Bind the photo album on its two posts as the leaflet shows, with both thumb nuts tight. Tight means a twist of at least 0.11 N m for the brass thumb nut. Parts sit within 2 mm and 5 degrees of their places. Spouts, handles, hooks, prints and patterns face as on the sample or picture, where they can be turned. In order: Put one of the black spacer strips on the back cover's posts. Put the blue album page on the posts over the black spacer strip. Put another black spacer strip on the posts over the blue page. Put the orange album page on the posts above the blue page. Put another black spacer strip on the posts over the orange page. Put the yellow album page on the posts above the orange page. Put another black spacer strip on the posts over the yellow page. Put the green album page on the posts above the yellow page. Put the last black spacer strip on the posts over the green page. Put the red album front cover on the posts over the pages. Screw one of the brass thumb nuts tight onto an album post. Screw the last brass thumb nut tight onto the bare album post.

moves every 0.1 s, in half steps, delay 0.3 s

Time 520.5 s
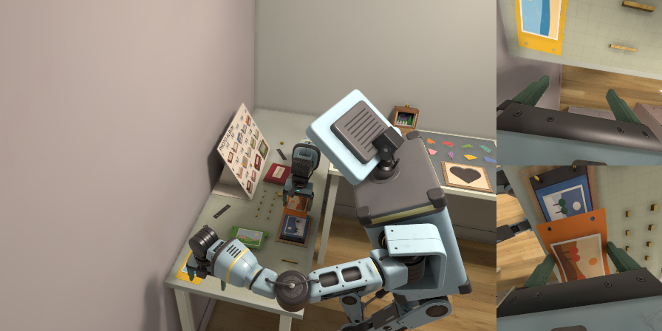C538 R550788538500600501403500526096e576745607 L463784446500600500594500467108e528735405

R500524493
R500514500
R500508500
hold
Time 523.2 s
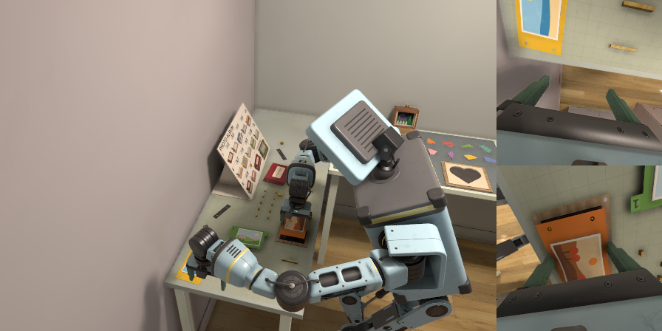C538 R547799525501600501403500526096e570752598 L463784446500600500594500467108e528735405

R500506500
R501504502499500498500
hold
R500500500
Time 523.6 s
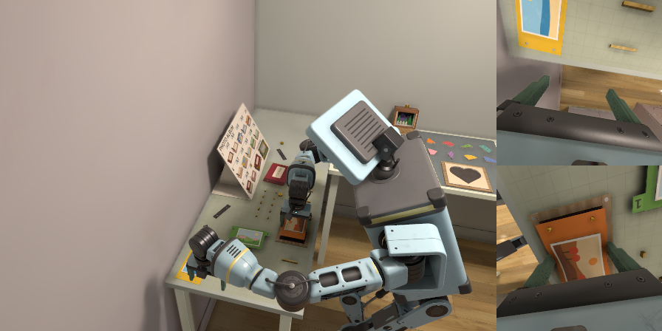C538 R547800525500600501403500526096e570753598 L463784446500600500594500467108e528735405

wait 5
R500506500
R500510500500500500511
hold
hold
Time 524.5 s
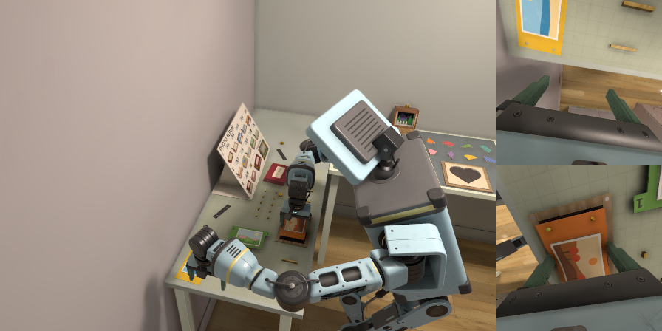C538 R547801525501600501403501526096e570753598 L463784446500600500594500467108e528735405

hold
hold
hold
hold
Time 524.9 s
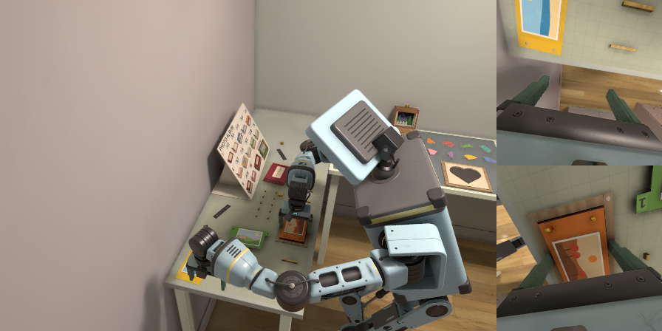C538 R547802525501600501403501526107e571753598 L463784446500600500594500467108e528735405

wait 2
R500492500
R500482500500500500503
R500466500500504500500
R497454499500508500500
R488450503497518502500
R475454506495528503500
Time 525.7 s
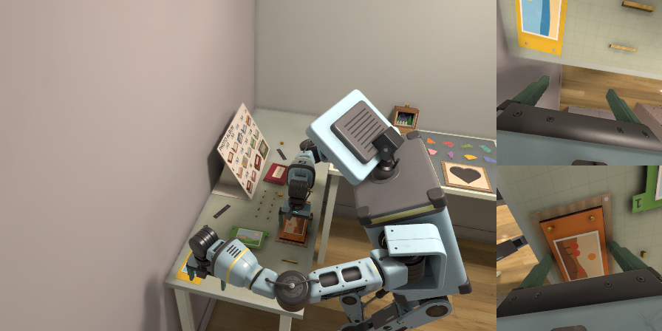C538 R547798525501600501404501527110e570752598 L463784446500600500594500467108e528735405

R463464512494534502500e499478510
R453472516492538503500
R447480517493538504500
R444486517494538506500
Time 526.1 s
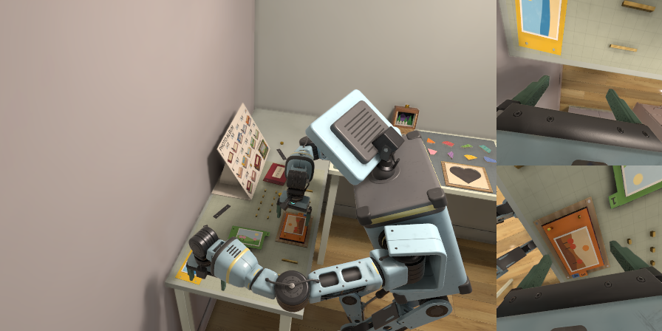C538 R543789526500600498409500541110e569749599 L463784446500600500594500467108e528735405

R443490518494538506500
R442492521494536506500
R442496521497536507500
R440498522495538508500
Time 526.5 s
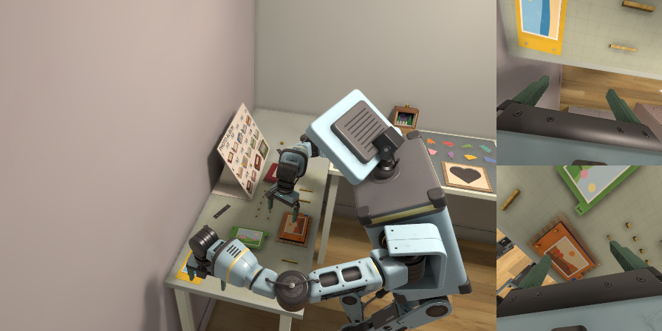C538 R530784530495600493427501568110e569746601 L463785446500600500594500467108e528735405

R442498521495538508500
R442498521497536507500
R441496519497536507500
R440496522498538508500
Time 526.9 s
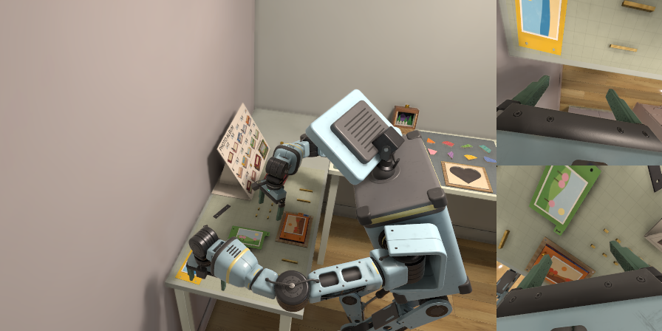C538 R517784535488599492449500586110e569745600 L463784446500600500594500467108e528735405

R443496522498538508500
R443498522498536508500
R441498523499536510500
R443496522501538509500
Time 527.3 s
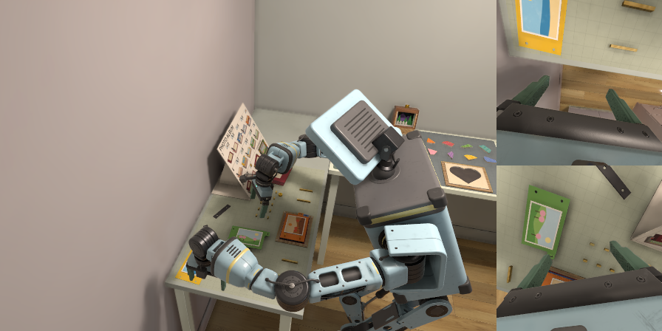C538 R504783539481598495475500597110e566745598 L463784446500600500594500467108e528735405

R443496522501538509500
R443496522501536509500
R443498522501536509500
R441500523501538509500
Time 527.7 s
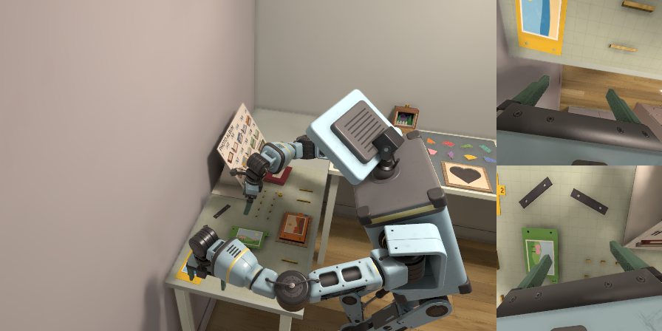C538 R492782544474597501503500600110e563745594 L463784446500600500594500467108e528735405

R444504524503538508500
R444508524503536508500
R447514522503536508500
R454522520504536507500
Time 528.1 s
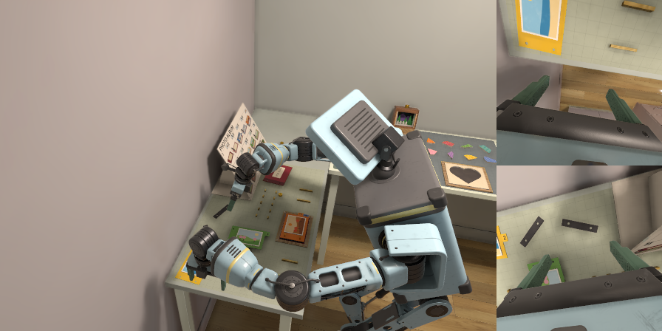C538 R479783549471595510531500595110e558744587 L463784446500600500594500467108e528735405

R463528517504532507500
R477530512503526505500
R490528506502518503500
R497522502502510503500
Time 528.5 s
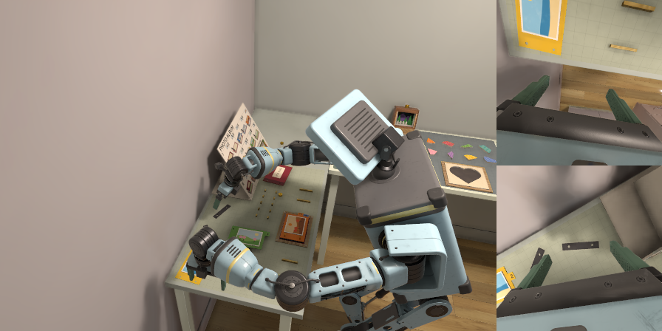C538 R469787553470593520555500583110e553743579 L463784446500600500594500467108e528735405

R498514501
R500508500500502500500
R500504500
hold
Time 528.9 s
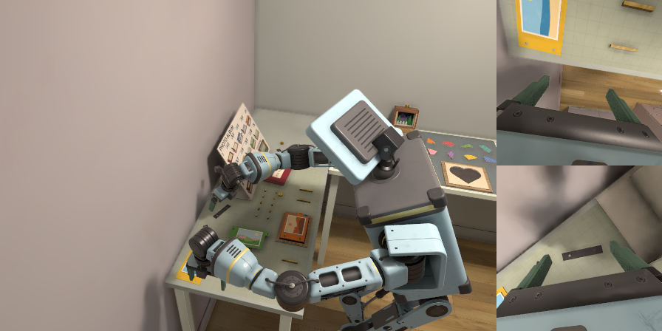C538 R467792554470592524563500578110e553745576 L463784446500600500594500467108e528735405

hold
hold
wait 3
R502510499
R503522498500498500500
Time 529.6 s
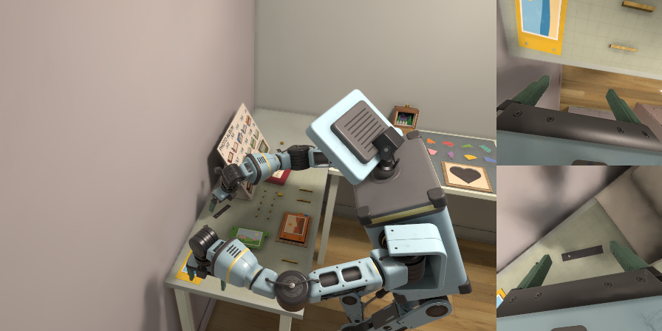C538 R467792554470592524563500578110e553745576 L463784446500600500594500467108e528735405

R504532500
R503536501502498499500
R502536499
R501526497
R500518500
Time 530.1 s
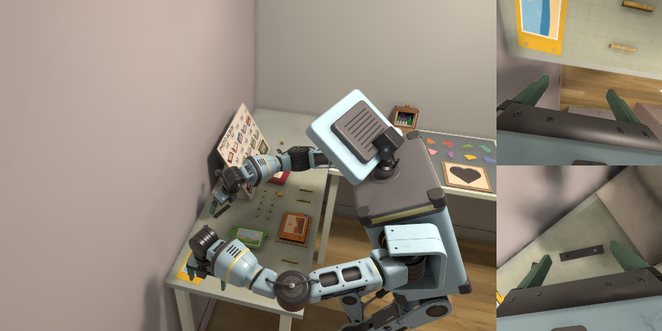C538 R468797554470592524562500578110e553748576 L463784446500600500594500467108e528735405

R501512502
R500506500
hold
hold
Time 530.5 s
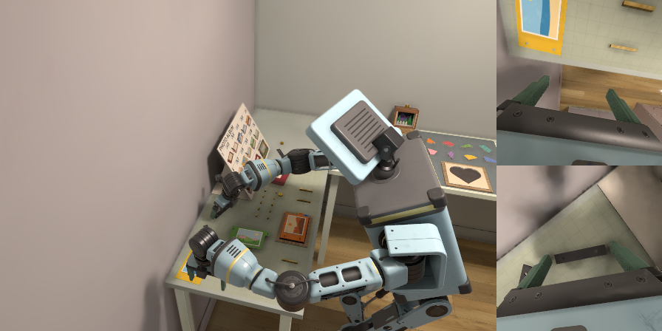C538 R468803554471592524562499578110e554750575 L463784446500600500594500467108e528735405

R500502500500500500486
hold
R501502502
hold
hold
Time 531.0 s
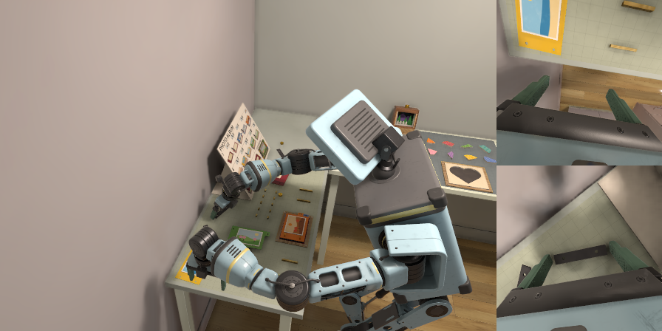C538 R468803554470592524562500579099e554750575 L463784446500600500594500467108e528735405

hold
R501494502
R501486502499498498500
R500472500500492500500
R504462495500486500500
R514458489500478500500
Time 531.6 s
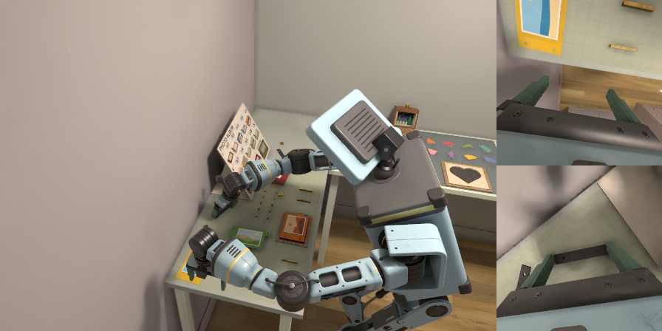C538 R468802554470593523561500579099e554749576 L463785446500600500594500467108e528735405

R522458483500470500500
R535466477500466500500
R545472474500464500500
R548480471499462498500
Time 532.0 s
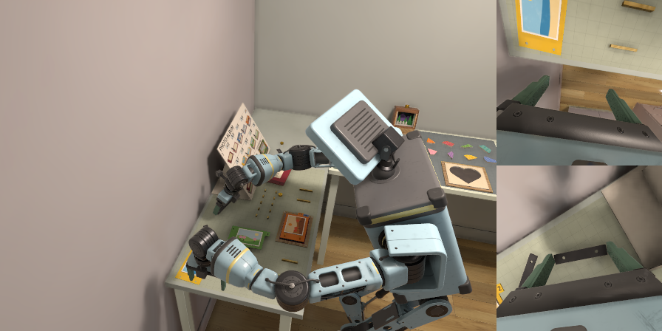C538 R471793552467592519548500588099e556747581 L463784446500600500594500467108e528735405

R549484469499462498500
R551490468500464500500
R552494467500464500500
R553494468500464500500
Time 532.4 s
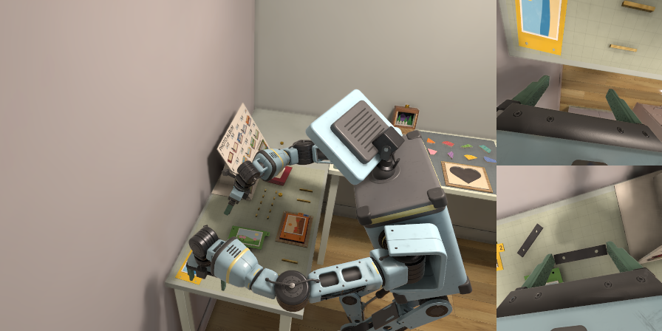C538 R481788546463592508522500598099e561747590 L463784446500600500594500467108e528735405

R552494469499464498500
R552494469499462498500e518494524
R553494468500462500500e517492522
R553492468500464500500
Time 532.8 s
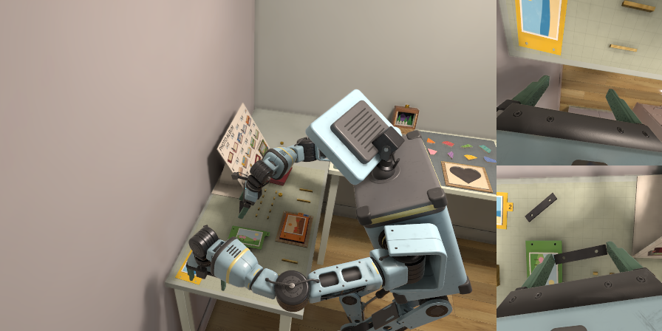C538 R493786539462592498494500600099e566748596 L463784446500600500594500467108e528735405

R555494467499464498500
R553494468499464498500
R553494468500462500500
R553494468500462500500
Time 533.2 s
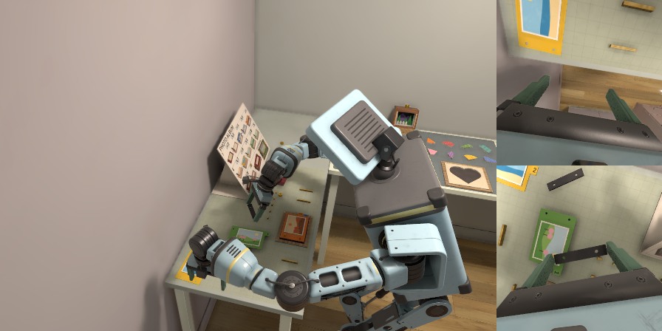C538 R505785532464592488467500594099e570747601 L463784446500600500594500467108e528735405

R555494467499464498500
R556494469499464498500
R556494469500464500500
R556496469500462500500
